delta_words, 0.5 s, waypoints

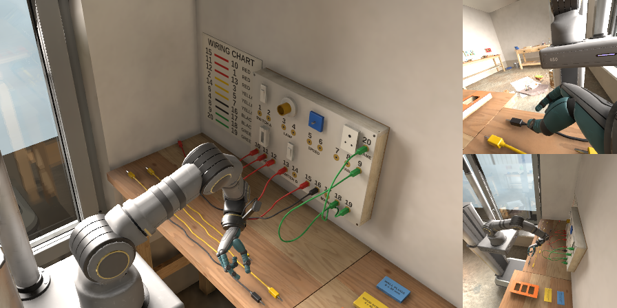R 26 948 854, 49 59 -64, -80 0 -61, 10, tips 12 24 104, 12 55 105, 6 36 62. Base. Camera 993, 0 57 82, 100 0 0

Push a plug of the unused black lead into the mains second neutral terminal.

R right 26 down 27 near 32 ccw 3 close 1t500501499i500500500m499500499 B500500500
